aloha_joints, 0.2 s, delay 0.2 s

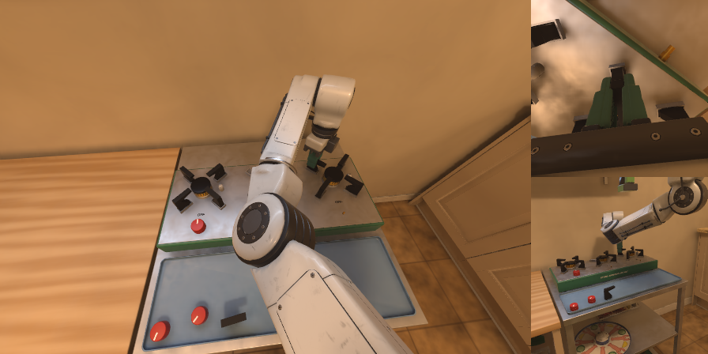R joints 137 -64 -119 64 -54 -101 -71, 917 120 891, 0 0 -100, 87 -49 0, 14. Torso joints 417. Base. Head 10 54. Camera 514 208 1328, 58 10 -81, 17 -98 0
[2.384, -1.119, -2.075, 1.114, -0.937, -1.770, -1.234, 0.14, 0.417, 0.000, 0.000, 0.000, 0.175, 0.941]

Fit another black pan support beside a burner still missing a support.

[2.383, -1.118, -2.074, 1.113, -0.935, -1.768, -1.232, 0.31, 0.416, 0.000, 0.000, 0.000, 0.175, 0.941]
